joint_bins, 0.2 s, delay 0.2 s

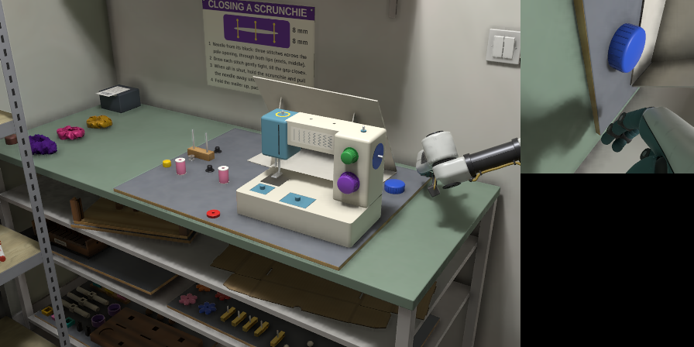R joints -18 48 80 -6 -77 24, 189 -693 869, -69 -54 -48, 71 -63 -31, 67, tips 15 6 125, 24 88 125, 6 88 125, -10 40 67, -21 39 60. Torso joints 431. Base. Camera 546 835 1570, 9 -90 -42, -100 -9 -2

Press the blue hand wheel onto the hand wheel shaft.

129 132 128 139 132 153 177 128 128 128 128 128 128 128 128 128 128 128 128 128 128 128 128 128 128 128
